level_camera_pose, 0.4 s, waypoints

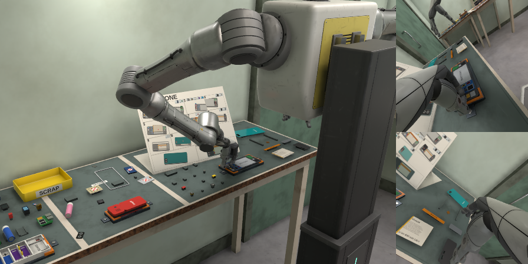R 445 566 1570, 0 100 0, -63 0 77, 104, tips 9 -10 133, 25 112 135, 7 113 135, -11 113 131. L 134 680 1347, 2 100 2, -68 2 -73, 0, tips 18 -41 122, 19 -59 123, 7 -47 76, -11 -44 67. Base. Camera 697, 1 37 93, 100 -2 0
R611642642500600500437500577104t500500500i500500500m500500500r500500500 L533670587502600502432502427000t500500500i500500500m500500500r500500500 B500500500

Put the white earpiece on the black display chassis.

R611641642500600500436500577104 L533670587500600501432501426000t500500499i500499500r500501501
